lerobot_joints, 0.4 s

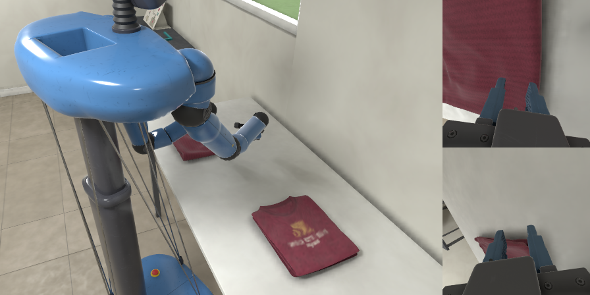R joints -19 35 55 28 -60 43, 676 87 95, 33 54 -77, -41 -66 -63, 33. L joints -11 5 105 -19 -102 -26, 490 206 90, 17 29 -94, -50 -80 -34, 33. Torso joints 723. Base. Camera -454 -917 1050, 56 60 -56, 74 -67 2
{"right_j1.pos": -19.1, "right_j2.pos": 34.5, "right_j3.pos": 54.7, "right_j4.pos": 27.8, "right_j5.pos": -60.1, "right_j6.pos": 43.1, "right_grip.pos": 35, "left_j1.pos": -11.3, "left_j2.pos": 4.7, "left_j3.pos": 104.9, "left_j4.pos": -19.0, "left_j5.pos": -102.1, "left_j6.pos": -26.0, "left_grip.pos": 35, "t1.pos": 722.7, "forward.pos": 0.0, "left.pos": 0.0, "turn_left.pos": 0.0}

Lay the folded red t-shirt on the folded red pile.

{"right_j1.pos": -18.4, "right_j2.pos": 27.9, "right_j3.pos": 62.5, "right_j4.pos": 34.6, "right_j5.pos": -60.0, "right_j6.pos": 36.9, "right_grip.pos": 39, "left_j1.pos": -20.4, "left_j2.pos": -0.8, "left_j3.pos": 108.1, "left_j4.pos": -30.6, "left_j5.pos": -101.5, "left_j6.pos": -16.2, "left_grip.pos": 39, "t1.pos": 722.6, "forward.pos": 0.2, "left.pos": 0.2, "turn_left.pos": 0.0}
